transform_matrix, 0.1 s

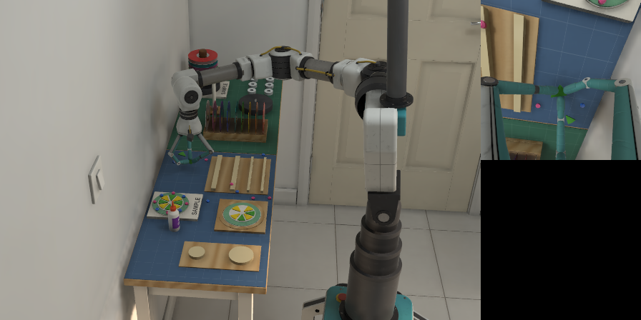R 654 -193 777, 1 0 -100, 98 -21 1, 12, tips 0 -12 166, 11 6 167, -11 6 168. Base. Camera 109 1666 2099, 16 -81 -56, -98 -20 0
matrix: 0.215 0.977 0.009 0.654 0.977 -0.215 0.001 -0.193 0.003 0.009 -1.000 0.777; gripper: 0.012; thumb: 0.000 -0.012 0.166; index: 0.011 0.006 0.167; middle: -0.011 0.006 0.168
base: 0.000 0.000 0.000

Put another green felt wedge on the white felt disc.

matrix: 0.357 0.934 0.004 0.615 0.934 -0.357 0.002 -0.149 0.003 0.003 -1.000 0.777; gripper: 0.000; thumb: 0.000 -0.003 0.161; index: -0.002 -0.001 0.160; middle: 0.001 -0.001 0.160
